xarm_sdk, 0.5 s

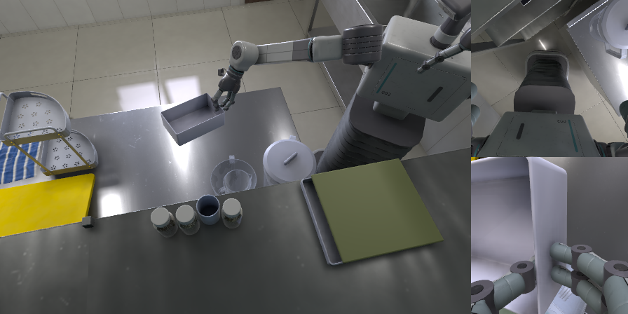R 418 -649 371, 48 -22 -85, -73 44 -52, 0, tips 0 -9 144, 12 8 145, -12 8 145. L 340 -13 741, 0 0 -100, 0 -100 0, 126, tips 0 75 145, 12 -74 147, -12 -74 147. Camera 1049 -280 1271, -44 -21 -87, -43 90 0
right.set_servo_cartesian([417.5, -649.4, 370.7, -148.4, 3.1, -119.5])
right.set_gripper_position(2)
right.move_thumb(0.0, -9.3, 144.0)
right.move_index(11.5, 8.1, 144.7)
right.move_middle(-11.5, 8.0, 144.7)
left.set_servo_cartesian([339.8, -13.2, 740.5, -179.9, 0.1, 0.1])
left.set_gripper_position(850)
left.move_thumb(0.0, 75.1, 145.4)
left.move_index(11.5, -74.1, 146.5)
left.move_middle(-11.5, -74.1, 146.5)

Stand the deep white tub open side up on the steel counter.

right.set_servo_cartesian([401.7, -679.3, 251.3, -151.1, 1.1, -131.8])
right.set_gripper_position(0)
right.move_thumb(0.0, 1.8, 138.7)
right.move_index(11.5, 0.0, 141.5)
right.move_middle(-11.5, -0.4, 141.1)
left.set_servo_cartesian([340.0, -13.1, 740.3, -180.0, 0.0, 0.1])
